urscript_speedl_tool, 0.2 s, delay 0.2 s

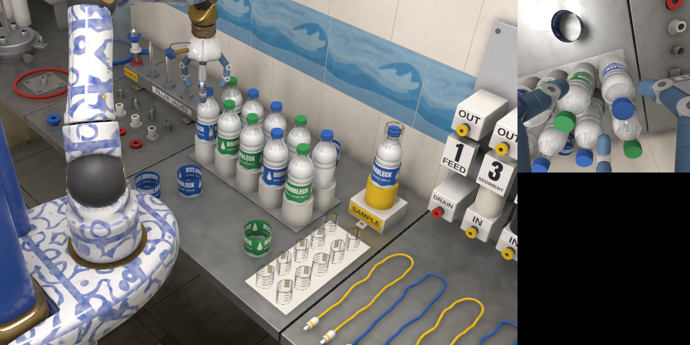R -111 777 1327, -1 100 0, 2 0 100, 84, tips 0 -50 147, 43 25 147, -43 25 147. Base. Camera 1027, 2 62 78, 100 -4 0

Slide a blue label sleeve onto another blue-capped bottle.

speedl(in_tool([0.148, -0.146, 0.117, 0.02, -0.04, -0.26]), a=5)
rq_move(103)
set_thumb([0.000, 0.000, 0.000])
set_index([0.000, 0.000, 0.000])
set_middle([0.000, 0.000, 0.000])
set_base([0.000, 0.000, 0.00])
